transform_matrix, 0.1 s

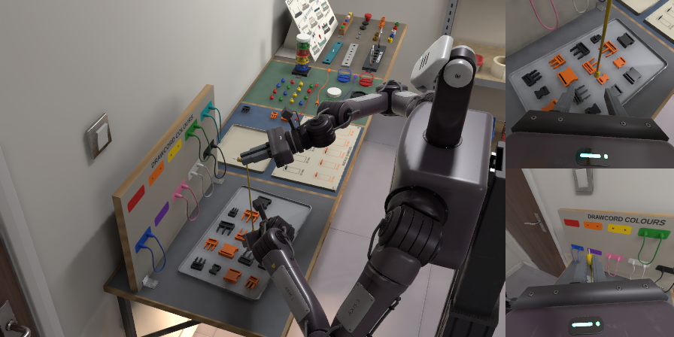R 524 -55 325, 84 42 -33, 45 -89 0, 10. L 479 -12 75, 45 -48 -75, -73 -69 0, 56. Base. Camera 77 1091 1276, 27 -73 -63, -94 -35 0
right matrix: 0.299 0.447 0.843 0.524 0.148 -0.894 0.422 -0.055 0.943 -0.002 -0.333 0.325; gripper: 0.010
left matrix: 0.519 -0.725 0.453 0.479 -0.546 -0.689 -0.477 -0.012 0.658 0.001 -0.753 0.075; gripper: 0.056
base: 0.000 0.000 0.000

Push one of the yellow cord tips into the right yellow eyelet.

right matrix: 0.298 0.447 0.843 0.524 0.149 -0.894 0.422 -0.054 0.943 -0.001 -0.333 0.324; gripper: 0.000
left matrix: 0.519 -0.725 0.453 0.479 -0.546 -0.689 -0.477 -0.011 0.658 0.001 -0.753 0.074
